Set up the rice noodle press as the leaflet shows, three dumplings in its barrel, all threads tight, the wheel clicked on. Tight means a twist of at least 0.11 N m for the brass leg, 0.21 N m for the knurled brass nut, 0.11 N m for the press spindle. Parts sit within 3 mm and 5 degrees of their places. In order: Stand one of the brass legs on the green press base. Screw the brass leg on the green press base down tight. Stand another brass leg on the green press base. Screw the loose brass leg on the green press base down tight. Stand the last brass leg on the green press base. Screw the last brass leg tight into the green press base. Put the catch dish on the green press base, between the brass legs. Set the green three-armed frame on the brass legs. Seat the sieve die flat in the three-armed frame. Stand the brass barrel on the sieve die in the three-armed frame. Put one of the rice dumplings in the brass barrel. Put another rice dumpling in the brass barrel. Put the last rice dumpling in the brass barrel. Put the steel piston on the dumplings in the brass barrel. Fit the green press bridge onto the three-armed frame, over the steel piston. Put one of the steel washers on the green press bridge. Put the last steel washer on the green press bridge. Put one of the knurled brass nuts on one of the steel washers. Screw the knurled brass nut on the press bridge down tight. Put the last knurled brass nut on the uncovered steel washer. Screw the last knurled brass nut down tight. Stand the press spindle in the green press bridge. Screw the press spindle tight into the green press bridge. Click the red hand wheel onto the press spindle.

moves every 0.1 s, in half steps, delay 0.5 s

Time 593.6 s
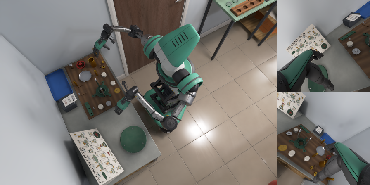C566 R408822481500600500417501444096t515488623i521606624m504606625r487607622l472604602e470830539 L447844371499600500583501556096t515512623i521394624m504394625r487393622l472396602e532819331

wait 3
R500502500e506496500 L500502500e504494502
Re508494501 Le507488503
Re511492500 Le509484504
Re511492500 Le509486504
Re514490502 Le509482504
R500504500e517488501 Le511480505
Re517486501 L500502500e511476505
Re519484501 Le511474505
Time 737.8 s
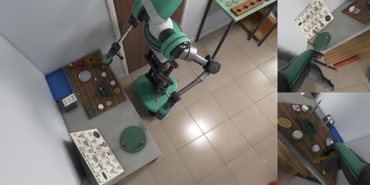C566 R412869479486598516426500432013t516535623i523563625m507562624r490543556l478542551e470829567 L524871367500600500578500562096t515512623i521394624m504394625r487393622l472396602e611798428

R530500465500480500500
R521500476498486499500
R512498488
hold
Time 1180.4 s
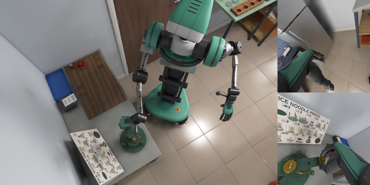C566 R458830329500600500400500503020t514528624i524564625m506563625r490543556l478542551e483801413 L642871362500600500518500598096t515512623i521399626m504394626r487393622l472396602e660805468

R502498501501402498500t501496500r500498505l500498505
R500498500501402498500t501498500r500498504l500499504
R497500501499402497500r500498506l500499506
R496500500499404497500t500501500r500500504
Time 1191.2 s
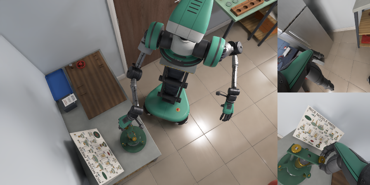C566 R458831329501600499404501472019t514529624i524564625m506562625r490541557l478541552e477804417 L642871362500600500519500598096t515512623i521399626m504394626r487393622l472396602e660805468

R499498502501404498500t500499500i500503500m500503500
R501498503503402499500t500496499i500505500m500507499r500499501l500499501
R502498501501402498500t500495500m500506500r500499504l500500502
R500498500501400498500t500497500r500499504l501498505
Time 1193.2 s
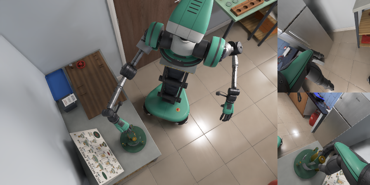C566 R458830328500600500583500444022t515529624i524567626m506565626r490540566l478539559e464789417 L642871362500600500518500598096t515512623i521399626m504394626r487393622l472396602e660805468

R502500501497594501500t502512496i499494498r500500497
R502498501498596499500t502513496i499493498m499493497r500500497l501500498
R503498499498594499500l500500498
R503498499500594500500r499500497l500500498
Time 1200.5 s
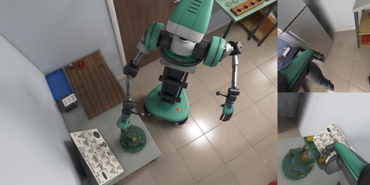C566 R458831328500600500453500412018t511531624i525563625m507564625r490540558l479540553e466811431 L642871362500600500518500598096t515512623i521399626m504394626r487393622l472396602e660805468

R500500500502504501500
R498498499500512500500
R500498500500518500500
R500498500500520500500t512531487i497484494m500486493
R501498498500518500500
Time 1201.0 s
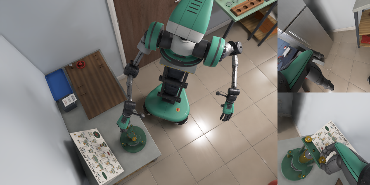C566 R458831328500600500450500413018t511531624i525563625m507564625r490541557l478541552e467811430 L642871362500600500519500598096t515512623i521399626m504394626r487393622l472396602e660805468

R501498498500518500500
R501498498500520500500
R501498498500520500500
R503498499500520500500
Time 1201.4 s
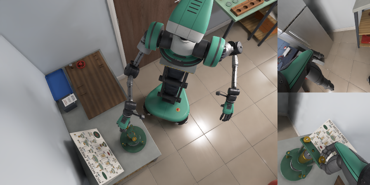C566 R458831329500600500442500418017t512531623i524563625m505562625r490543556l478542551e468811429 L642871362500600500519500598096t515512623i521399626m504394626r487393622l472396602e660805468

R501498498500520500500
R501498498501516503500
hold
R501498498500504500500
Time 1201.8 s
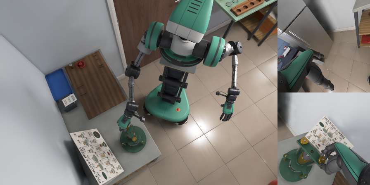C566 R458831328500600500432500427017t512531624i524563625m505562624r490543556l478542551e470811427 L642871362500600500519500598096t515512623i521399626m504394626r487393622l472396602e660805468

Rt514531486i497483494m501486494
hold
hold
R503498499500482500500
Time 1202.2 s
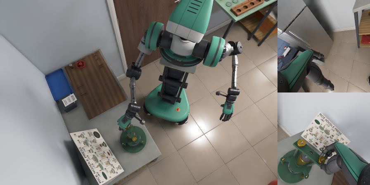C566 R458831328500600500424500435017t511531624i524563625m505562624r490543556l478542551e471810426 L642871362500600500518500598096t515512623i521399626m504394626r487393622l472396602e660805468

R503500499500464500500t511525491i498487495m499489495
R503500499500472500500t503509498i499495499m500496499
R503500497501486498500t498500500i501500500m500501500
R503500497501494498500t497499500i500501500m500502500
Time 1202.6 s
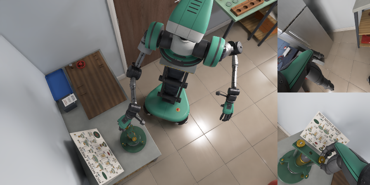C566 R458831329500600500423500436017t512531624i523563625m506562625r490543556l478542551e472810425 L642871362500600500519500598096t515512623i521399626m504394626r487393622l472396602e660805468

R503500497500494500500t498499500m500503500
R503500499500490500500t499498500i500502500m500503500
R500500500500486500500t503501500i500497500m500501500r500497510l501497509
Ri500495500
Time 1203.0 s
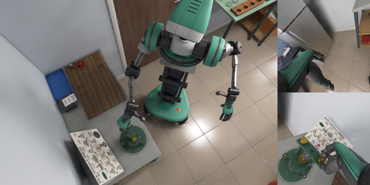C566 R458831329500600500437500423019t514529624i523565625m506562625r490543556l478542551e469811428 L642871362500600500518500598096t515512623i521399626m504394626r487393622l472396602e660805468

hold
R500500500500502500500t502507499i500497499m500498499
R502500501500504500500t502520494i499492497m500492497r500501498l500501498
R502500501500504500500t504531488i498486494m500487494r500500497
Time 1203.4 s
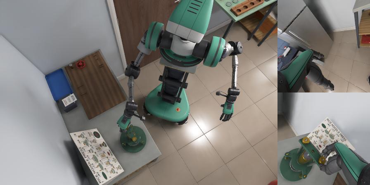C566 R458831328500600500442500418024t512527624i524566625m506566625r490542557l478541552e468811429 L642871362500600500518500598096t515512623i521399626m504394626r487393622l472396602e660805468

R500498500500504500500t504530488i497485494l501500497
R500498500500504500500t503522492i498488496m499491496r500500497l501501498
R500498500500504500500m499491497r500500497l501501498
R500498500500510500500l500500498e497496497
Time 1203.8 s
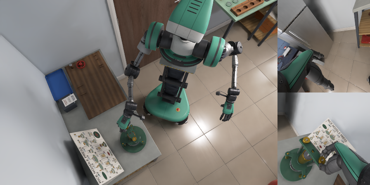C566 R458831328500600500442500419020t514529624i524564626m506564624r490540565l479539559e468811429 L642871362500600500518500598096t515512623i521399626m504394626r487393622l472396602e660805468

R500498500500518500500t504522493r500500497l500500498
R498498499500520500500
R498498499500520500500r500501497l500501498
R500498500500522500500t506524491i497488496m500490496l500501498
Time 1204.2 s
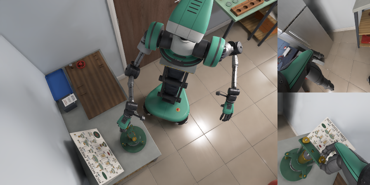C566 R458831328500600500440500420018t513530624i524564625m506564624r490541561l479540556e469811429 L642871362500600500518500598096t515512623i521399626m504394626r487393622l472396602e660805468

R500498500500522500500t507527489i497487495m500489495
R500498500500520500500t509530488i497485495m499487494r500501499l500501498
R500498500500518500500t510531487m499486494
R497498501500512500500r499501499
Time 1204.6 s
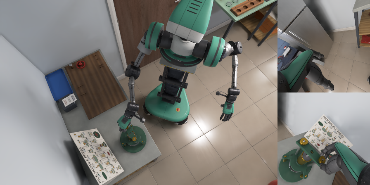C566 R458831328500600500429500430018t511530624i525563625m506564624r490541558l479541553e470810427 L642871362500600500518500598096t515512623i521399626m504394626r487393622l472396602e660805468

Rt512531487i497485494r499501499
hold
hold
R500498500500502500500
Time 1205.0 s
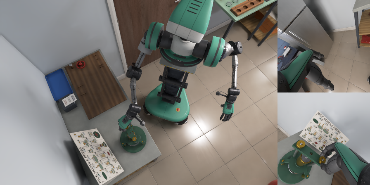C566 R459831328501600500419500441017t509531623i525562625m506564624r490542557l478542551e472810424 L642871362500600500518500598096t515512623i521399626m504394626r487393622l472396602e661805468

R500498500500504500500t513531487r500501500
R500498500500512500500
R499498502500518500500t514531486m499486493
R499498502500518500500
R500498500500518500500
R500498500499520502500t515531486i495485494
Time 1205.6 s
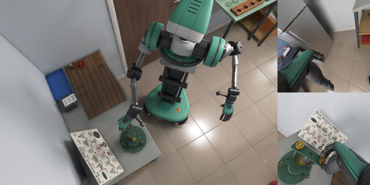C566 R458831328500600500418500443017t509531623i525562625m506564624r490542556l478542551e473810424 L642871362500600500518500598096t515512623i521399626m504394626r487393622l472396602e661805468

R501496498499518502500
R499496497t516530487i495482493m501488495
hold
hold
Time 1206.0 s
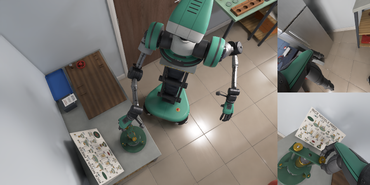C566 R458831329500600500412500452016t509532623i526562625m505563624r490543556l478542551e475809422 L642871362500600500519500598096t515512623i521399626m504394626r487393622l472396602e660805468

hold
hold
R502498496500482500500
R502498496501466498500t513524491i497485495m499492496
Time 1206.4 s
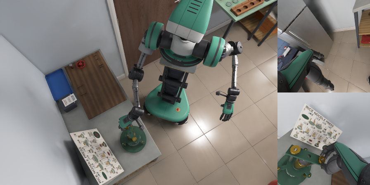C566 R458831329500600500408500461016t509532623i524564625m506561624r490543556l478542551e476808421 L642871362500600500519500598096t515512623i521399626m504394626r487393622l472396602e660805468

R502498496501472498500t504508498i499495499m500497499
R502498494500486500500t498500500i500500499m500501500
R502498494500494500500t497499499i500501499m501502500
R504498495500496500500t498499499i500502500m501503500
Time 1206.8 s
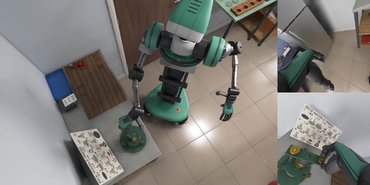C566 R458831329500600500410500456016t511532623i524564625m506561624r490543556l478542551e475809422 L642871362500600500519500598096t515512623i521399626m504394626r487393622l472396602e660805468

R503500497500496500500t499499499i500503500m500503500
Rt501495500i500506501m500505500r500499501l500499501
Rt504493501m500508501r500500503
Rt505494501i499503500r500499504l501498505
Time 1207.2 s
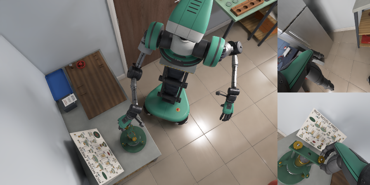C566 R458831329500600500417500444020t511529624i524565625m506563624r490543556l478542551e473810424 L642871362500600500519500598096t515512623i521399626m504394626r487393622l472396602e660805468

Rt504497501m500503501r500499503l501499503
Rt502500500r500498506l501499506
Rt501501500m500499500l500499504
Rr500499504l500499504
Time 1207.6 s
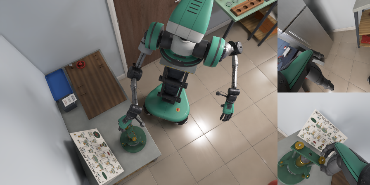C566 R458830328500600500418500443031t510524623i524571625m506569624r490542557l478541551e473810424 L642871362500600500518500598096t515512623i521399626m504394626r487393622l472396602e661805468

Rr500500502l500500502
hold
Rr500500501
hold
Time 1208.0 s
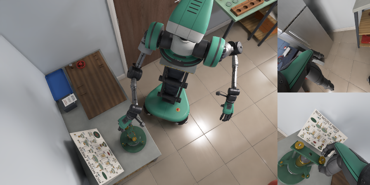C566 R458831328500600500418500443035t514522624i524571625m506572625r490541564l479539557e473810424 L642871362500600500518500598096t515512623i521399626m504394626r487393622l472396602e661805468

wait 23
R499488502
R496478505t501496500i500504500m500504500
R485470511500504500500
R472470521500506500500
R458478534500508500500
R444490546500510500500
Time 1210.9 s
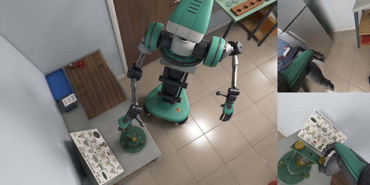C566 R458830328500600500418500443034t514522624i524571625m506571625r490540566l478539559e473810424 L642871362500600500518500598096t515512623i521399626m504394626r487393622l472396602e661805468

R432508554500512500500e464510546
R425524560500512500500
R425538562500514500500
R427546561500514500500
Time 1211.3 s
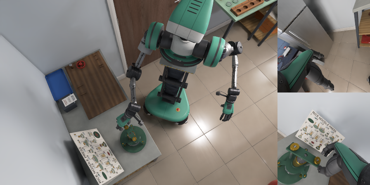C566 R454824332500600500416500445042t515519624i524575625m506575625r490540566l478539559e469809426 L642871362500600500519500598096t515512623i521399626m504394626r487393622l472396602e661805468

R427548561500514500500
R427548561500514500500
R427548561500512500500
R425548560502512501500
